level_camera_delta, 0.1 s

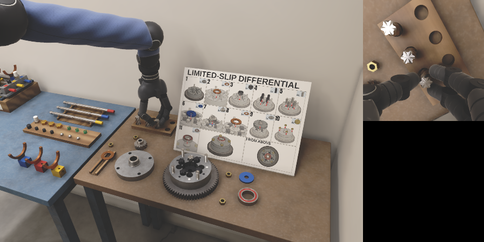R -137 670 981, 0 100 0, 84 0 54, 12, tips 0 -18 177, 15 18 179, -15 17 179. Base. Camera 1524, -3 57 82, 100 6 0

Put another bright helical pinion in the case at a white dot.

R500500500500500500493t500501499i500494499m500497499
